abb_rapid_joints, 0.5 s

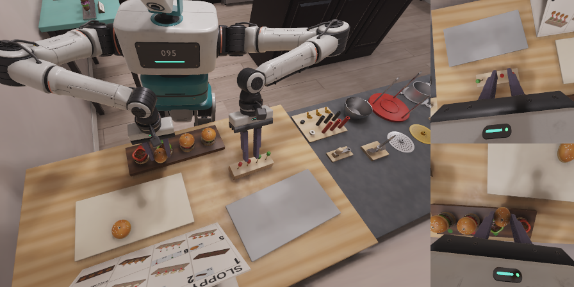R joints 112 21 -107 107 -74 76 -110, 395 -49 83, 1 0 -100, 20 -98 0, 46. L joints 127 60 -120 133 -101 78 -93, 434 268 121, 42 11 -90, 27 -96 0, 29. Torso joints 338. Base. Camera 774 89 736, -54 8 -84, 7 100 5
T_ROB_R: MoveAbsJ [111.6,21.3,-106.7,107.3,-73.6,76.2,-110.4], vmax, fine, tool0;
T_ROB_R: g_MoveTo 46.1;
T_ROB_L: MoveAbsJ [127.3,60.5,-119.9,132.7,-100.5,78.2,-93.4], vmax, fine, tool0;
T_ROB_L: g_MoveTo 29.1;
Set_torso [338.4];
Set_base [0.0,0.0,0.0];

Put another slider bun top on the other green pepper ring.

T_ROB_R: MoveAbsJ [113.1,21.1,-105.1,115.0,-72.8,75.4,-102.6], vmax, fine, tool0;
T_ROB_R: g_MoveTo 43.9;
T_ROB_L: MoveAbsJ [127.4,60.4,-119.9,132.7,-100.4,78.2,-93.5], vmax, fine, tool0;
